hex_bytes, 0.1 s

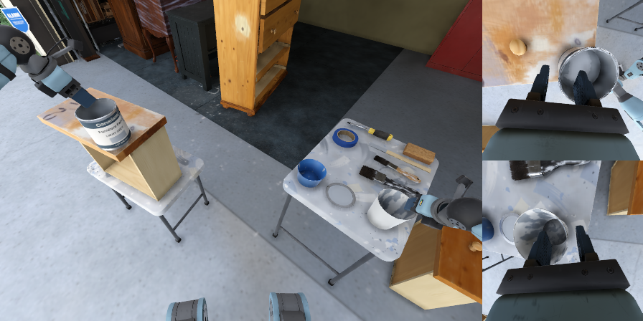R 549 588 303, 17 84 51, 88 11 -46, 44. L -459 347 534, 25 93 28, 75 0 -66, 44. Camera 1338, 0 76 65, 100 0 0

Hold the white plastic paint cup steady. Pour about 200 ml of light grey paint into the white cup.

7CF7FF88F80080080088F7E37FE8AB80080080088E
